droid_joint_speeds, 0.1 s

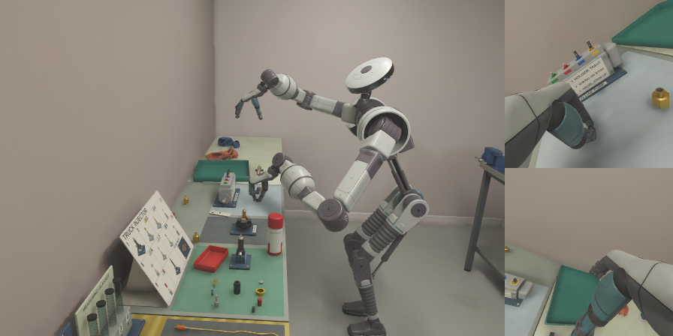R joints 122 53 -70 110 65 -97 63, 744 -250 407, 0 0 -100, 97 -23 0, 119, tips 21 -14 152, 30 130 154, 6 130 155. L joints 62 36 -51 121 18 -88 57, 672 87 24, 6 0 -100, -100 0 -6, 0, tips 21 -43 153, 24 -68 156, 9 -53 85. Torso joints 437. Base. Camera 589 2071 834, 5 -95 -31, -100 -6 2

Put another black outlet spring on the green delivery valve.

[0.00, 0.00, 0.00, 0.00, 0.00, 0.00, 0.00, 0.00, 0.000, 0.000, 0.000, 0.000, 0.000, 0.000, 0.000, 0.000, 0.000, 0.15, 0.09, 0.07, 0.09, 0.33, 0.05, -0.26, 1.00, 0.000, 0.000, 0.000, 0.000, 0.000, 0.000, 0.000, 0.000, 0.000, 0.001, 0.000, 0.000, 0.00]
